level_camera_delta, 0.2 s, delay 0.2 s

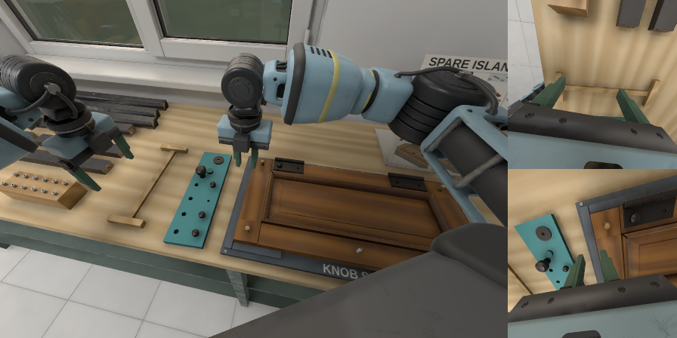R -19 356 336, -1 100 1, 98 1 -19, 29. L -339 344 302, 0 100 0, 31 0 95, 95. Base. Head -17 49. Camera 438, 0 75 66, 100 0 0

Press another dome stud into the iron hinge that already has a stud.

R419511475500500500500 L500500500 B500500500
